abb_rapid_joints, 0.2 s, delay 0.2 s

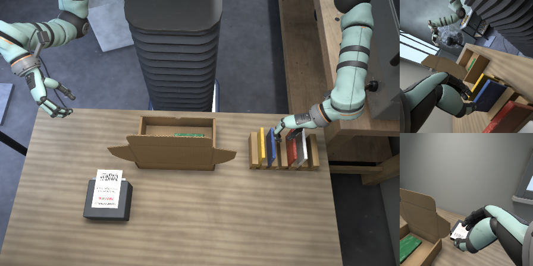R joints 18 14 20 116 86 -111 55, 462 -236 283, 6 65 -76, 100 1 9, 28, tips 13 19 104, 17 59 105, 3 60 105. L joints 34 65 -42 74 140 -72 -81, 479 350 151, 26 -11 -96, -1 99 -12, 15, tips 12 -25 104, 18 -53 105, 3 -53 105. Torso joints 366. Camera 822 108 977, -39 -1 -92, -4 100 1
T_ROB_R: MoveAbsJ [18.5,13.8,20.5,115.7,85.9,-110.9,54.6], vmax, fine, tool0;
T_ROB_R: g_MoveTo 28.0;
T_ROB_R: Set_thumb [13.0,19.1,104.0];
T_ROB_R: Set_index [17.5,59.3,105.2];
T_ROB_R: Set_middle [3.5,59.9,105.4];
T_ROB_L: MoveAbsJ [34.2,64.8,-41.9,74.1,140.2,-71.8,-81.2], vmax, fine, tool0;
T_ROB_L: g_MoveTo 14.9;
T_ROB_L: Set_thumb [12.5,-25.3,103.9];
T_ROB_L: Set_index [17.6,-52.7,104.8];
T_ROB_L: Set_middle [3.5,-53.0,105.0];
Set_torso [365.5];

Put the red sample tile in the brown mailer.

T_ROB_R: g_MoveTo 28.2;
T_ROB_R: Set_thumb [13.0,19.2,103.8];
T_ROB_R: Set_index [17.7,59.2,105.0];
T_ROB_R: Set_middle [3.5,59.8,106.0];
T_ROB_L: MoveAbsJ [34.0,62.4,-39.6,62.1,146.2,-80.5,-87.6], vmax, fine, tool0;
T_ROB_L: g_MoveTo 14.8;
T_ROB_L: Set_thumb [12.4,-25.1,103.9];
T_ROB_L: Set_index [17.6,-52.2,104.8];
T_ROB_L: Set_middle [3.6,-52.5,105.0];
